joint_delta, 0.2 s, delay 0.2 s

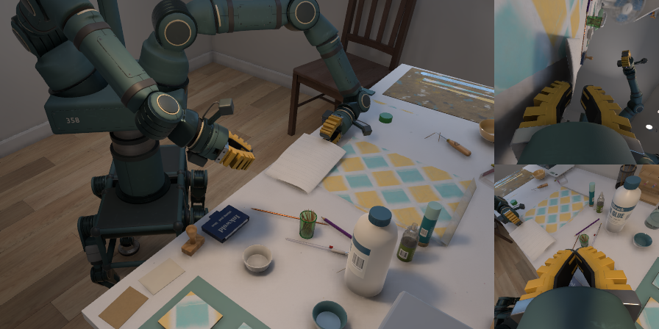R joints -35 67 -1 74 59 37 72, 536 334 233, -7 81 -58, 100 9 0, 0. L joints 102 65 24 70 30 90 120, 207 603 43, 72 -67 -19, 14 -13 98, 16. Torso joints 95. Camera 1222 278 731, -80 7 -60, 9 100 -1

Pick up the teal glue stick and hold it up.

R501502501500501500498500 L539402539578532414473498 T502
